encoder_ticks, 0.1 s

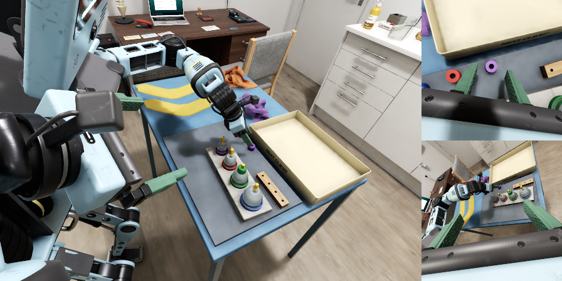R joints 121 57 -19 142 -73 87 74, 317 -166 420, 58 64 -50, 49 -77 -41, 110. L joints 116 45 -94 110 -126 68 66, 600 189 70, 56 -7 -83, -12 -99 0, 51. Torso joints 363. Base. Camera 356 -393 638, 12 70 -70, 99 -11 7
3423,2693,1831,3665,1219,3043,2893,110,3373,2561,976,3297,616,2822,2796,51,363,0,0,2048

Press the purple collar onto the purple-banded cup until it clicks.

3423,2693,1831,3665,1219,3044,2893,110,3371,2559,976,3291,614,2819,2794,51,363,0,0,2048
